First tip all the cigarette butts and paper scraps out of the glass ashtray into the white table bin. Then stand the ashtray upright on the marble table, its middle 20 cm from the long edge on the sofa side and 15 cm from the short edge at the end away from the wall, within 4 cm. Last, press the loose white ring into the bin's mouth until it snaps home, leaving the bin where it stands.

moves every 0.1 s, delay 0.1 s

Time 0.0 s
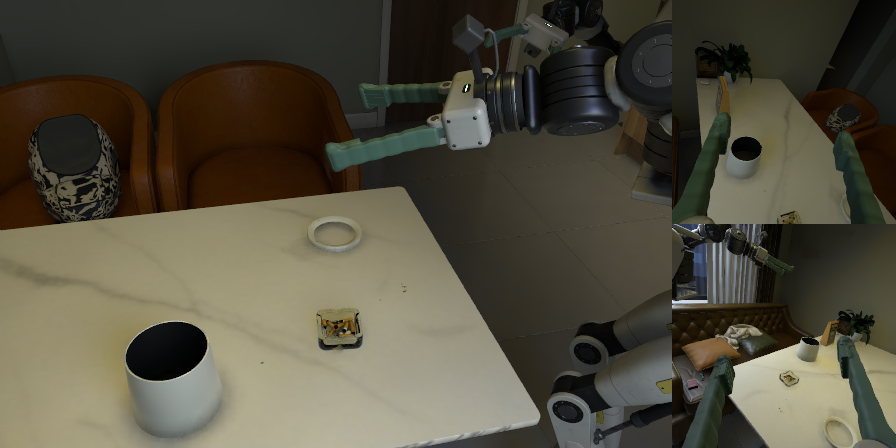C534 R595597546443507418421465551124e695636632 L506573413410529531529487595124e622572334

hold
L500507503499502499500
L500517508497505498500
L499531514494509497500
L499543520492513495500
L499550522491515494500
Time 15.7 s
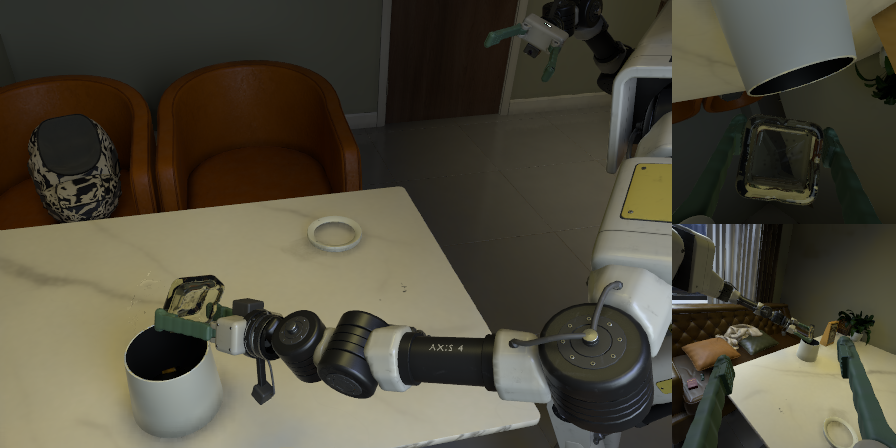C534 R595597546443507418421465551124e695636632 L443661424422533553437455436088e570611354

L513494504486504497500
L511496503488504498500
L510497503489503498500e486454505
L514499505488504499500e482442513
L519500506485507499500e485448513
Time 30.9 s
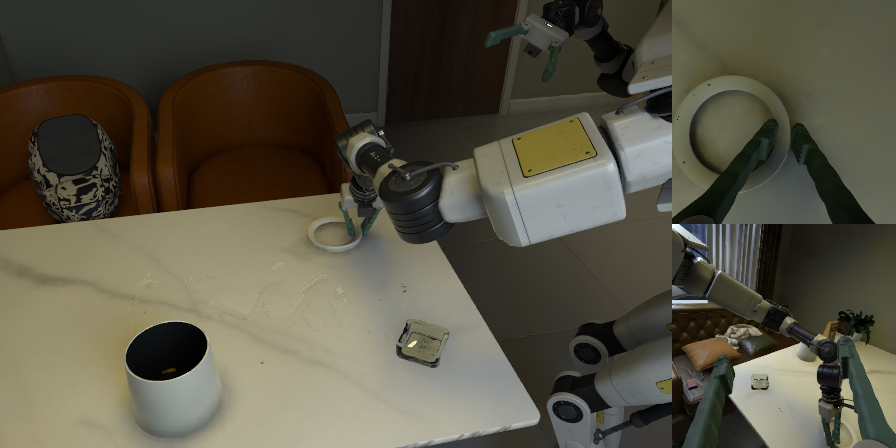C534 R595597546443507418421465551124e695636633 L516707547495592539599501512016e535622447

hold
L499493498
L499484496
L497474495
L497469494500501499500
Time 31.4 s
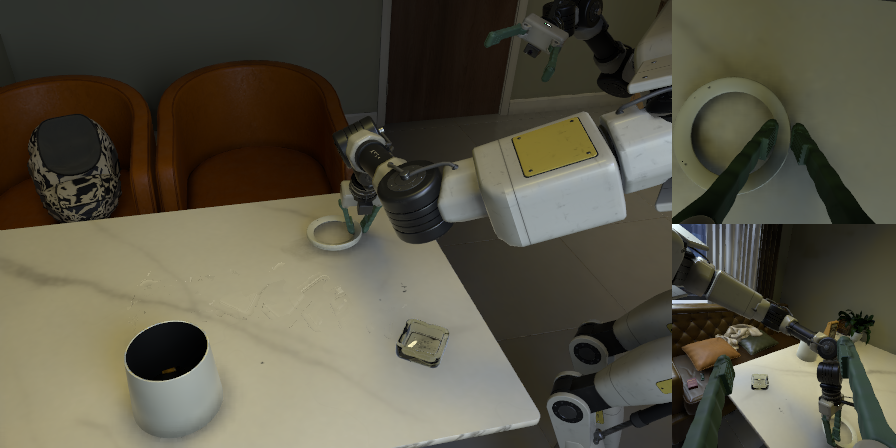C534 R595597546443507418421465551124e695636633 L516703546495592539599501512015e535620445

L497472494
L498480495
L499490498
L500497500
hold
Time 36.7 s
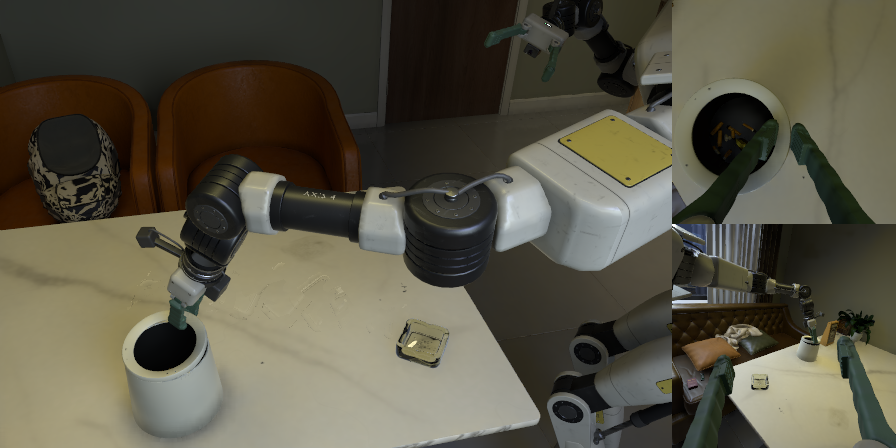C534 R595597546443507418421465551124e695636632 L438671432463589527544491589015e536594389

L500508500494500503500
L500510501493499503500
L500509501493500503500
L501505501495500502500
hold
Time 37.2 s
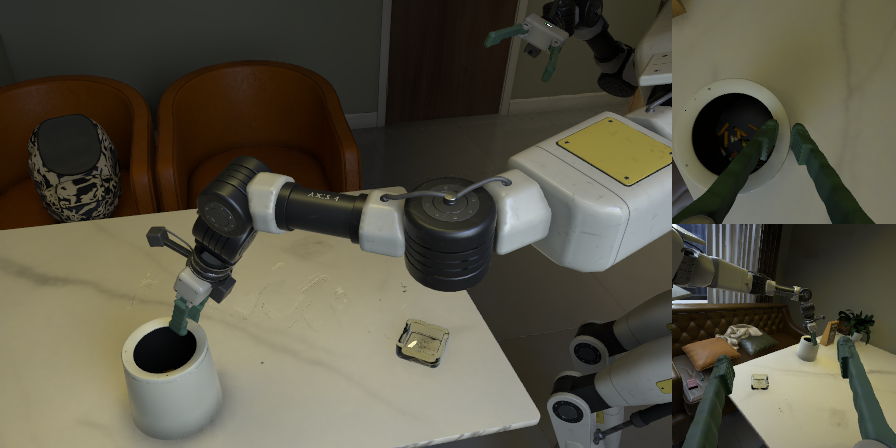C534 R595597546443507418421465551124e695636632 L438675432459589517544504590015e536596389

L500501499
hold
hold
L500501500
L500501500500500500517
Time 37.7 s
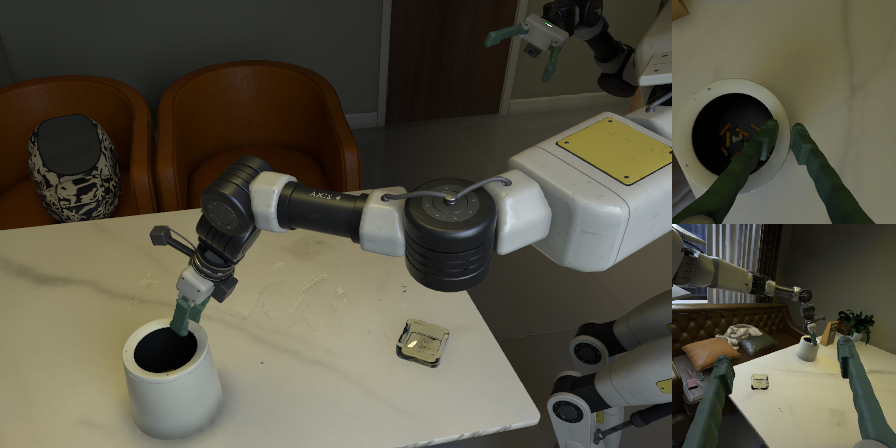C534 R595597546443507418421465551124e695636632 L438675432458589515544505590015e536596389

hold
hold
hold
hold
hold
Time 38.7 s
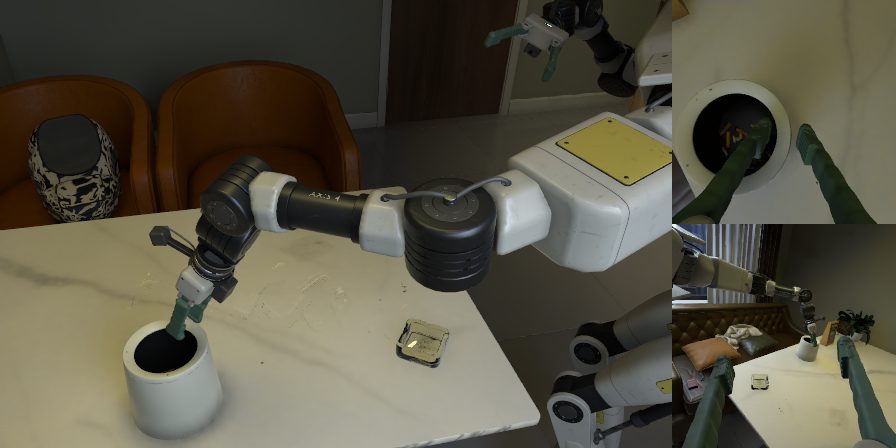C534 R595597546443507418421465551124e695636632 L438675432458589515544505590032e536596389

L498488493500500499500
L495490487501500497540
L492495484501500497535
L491499482501500497540
L490500481501500497529
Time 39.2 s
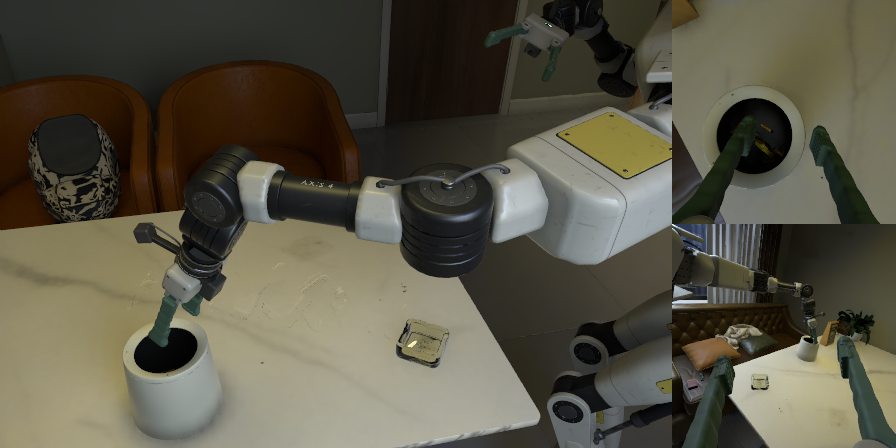C534 R595597546443507418421465551124e695636632 L435670426461591516544503590074e534592391

L491500482500500497525
L494501487500500497500
L496501491
L498502495
L499503497
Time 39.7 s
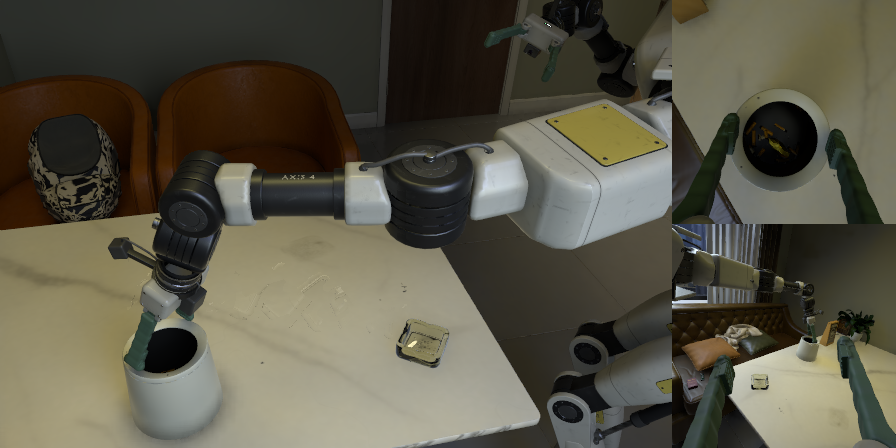C534 R595597546443507418421465551124e695636632 L432670418466592518544499590106e530589401

hold
hold
L500501501
L500502501
L500504500
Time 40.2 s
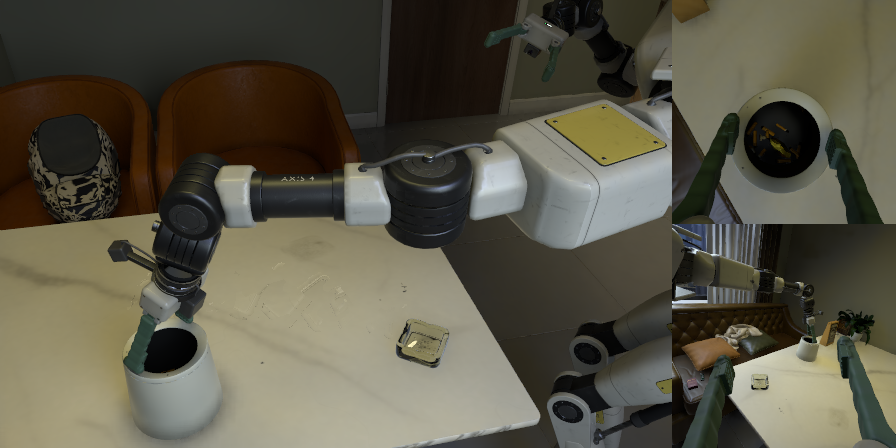C534 R595597546443507418421465551124e695636632 L432671418465592517544500590106e530590401

L500507500
L500509501
L501512501
L501516502
L501520502
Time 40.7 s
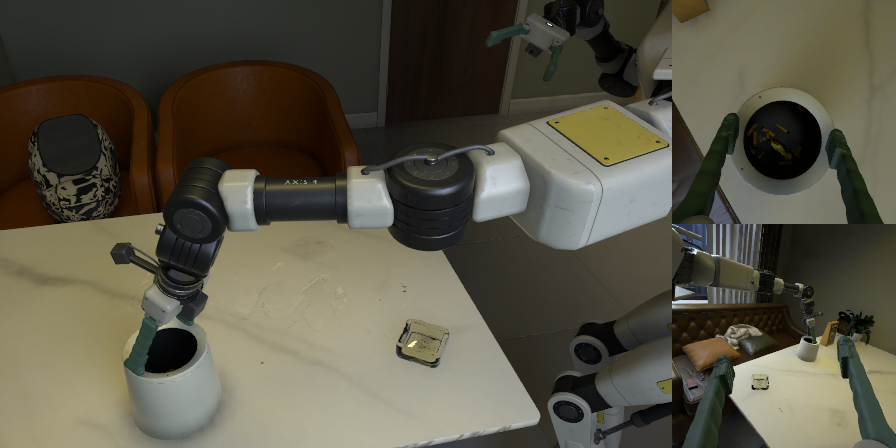C534 R596597546443507418421465551124e695636632 L432673418464592517544500590106e530591401

L501523502
L501526502
L501527503
L501528503
hold
hold
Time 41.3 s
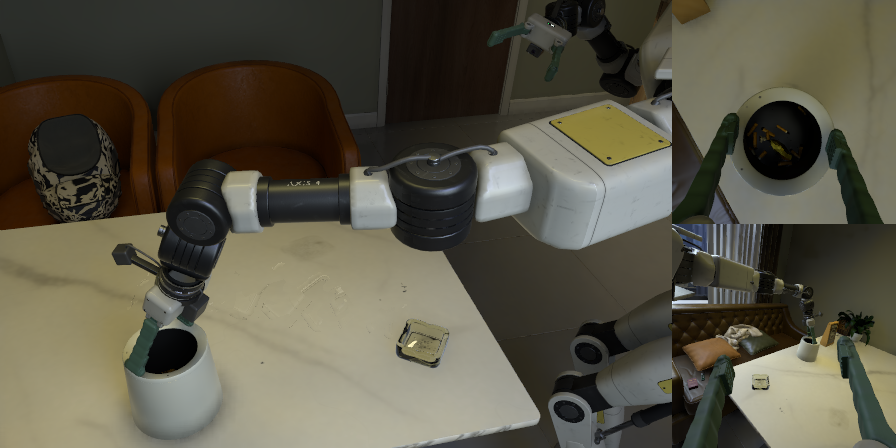C534 R597597546443507418421465551124e695636632 L432673418463591517544501590106e530592401

L501520503
L501510503
L501496502
L503479501500501499506
L510465496
L519461491501500500514
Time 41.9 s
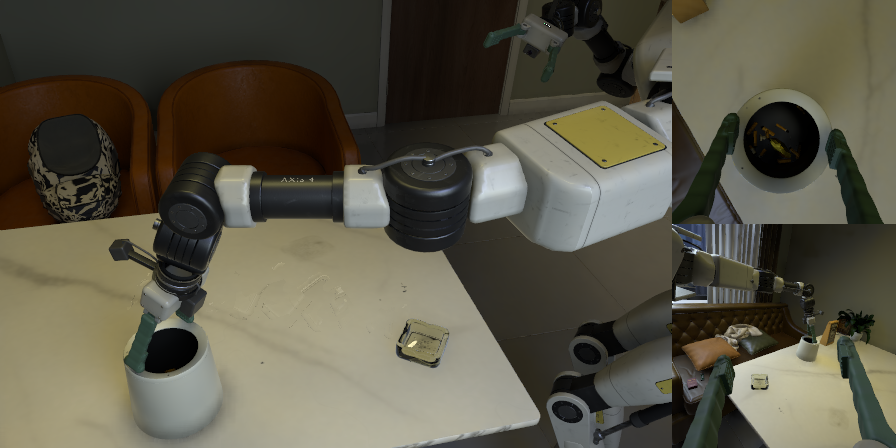C534 R594597546443507418421466551124e695636633 L432669419465592517545500589106e531589399

L525464487
L526469487500500499505
L521476489500500499500
L516482493
L509491497
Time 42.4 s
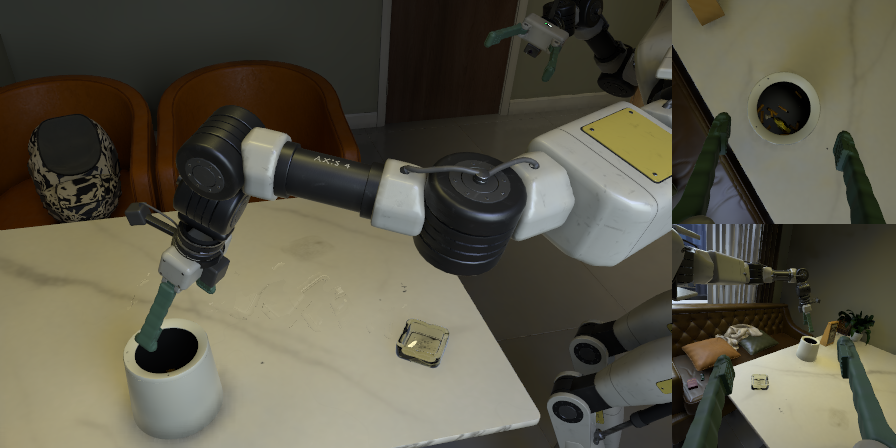C534 R595597546443507418421465551124e695636632 L443651413465592517544501590124e539584381

L503497499
hold
hold
L500501500
hold
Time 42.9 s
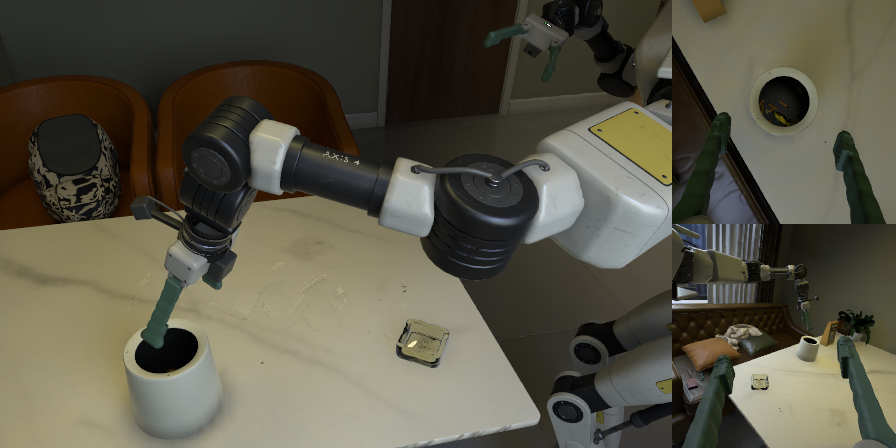C534 R595597546443507418421465551124e695636632 L446649412466592517544500590124e540583379

hold
hold
hold
hold
hold
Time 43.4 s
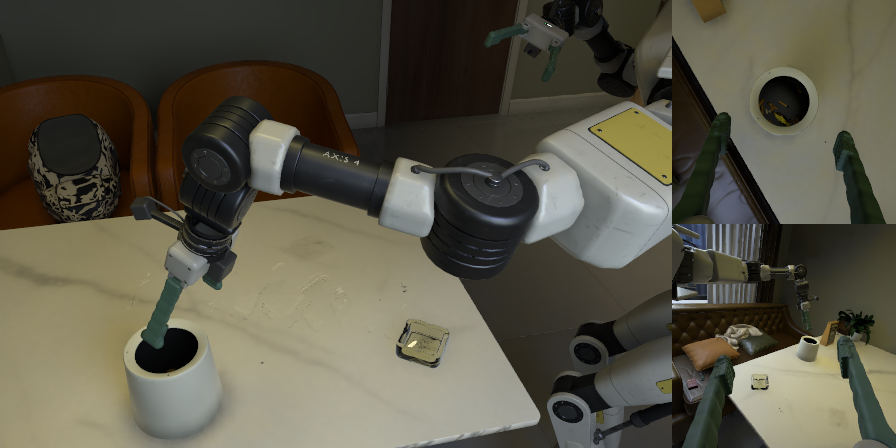C534 R595597546443507418421465551124e695636632 L446649412466592517544500590124e540583379

hold
hold
hold
hold
hold
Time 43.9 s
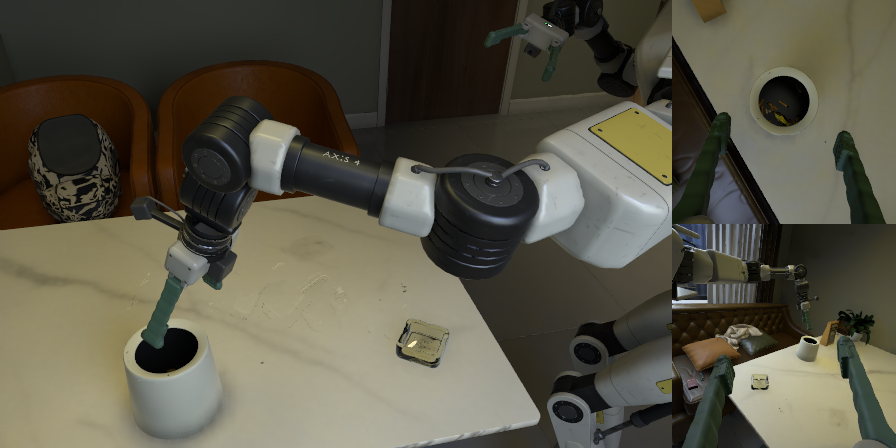C534 R595597546443507418421465551124e695636632 L446649412466592517544500590124e540583379

done
